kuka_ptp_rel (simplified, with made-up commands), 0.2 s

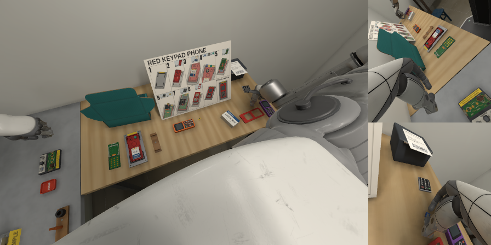R joints 42 100 -112 116 -2 -46 148, 364 -619 809, 0 0 -100, 60 -80 0, 6, tips 17 35 122, 18 67 124, 7 47 81, -11 44 71. L joints 59 82 -69 119 99 -52 -61, 562 337 958, 29 19 -94, 16 96 24, 2, tips 17 -37 122, 19 -64 124, 7 -47 81, -11 -43 71. Torso joints 761. Base. Head -29 60. Camera 112 -33 1442, 43 -24 -87, -48 -87 0

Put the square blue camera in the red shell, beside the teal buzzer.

R: PTP_REL {A1 1.93, A2 -0.71, A3 -2.66, A4 -0.65, A5 -0.71, A6 0.07, A7 1.23}
R: GRIP(6.1)
L: PTP_REL {A1 -0.15, A2 -0.13, A3 -0.10, A4 -0.09, A5 -0.18, A6 0.15, A7 -0.03}
L: GRIP(2.4)
SET_torso({t1 2.0})
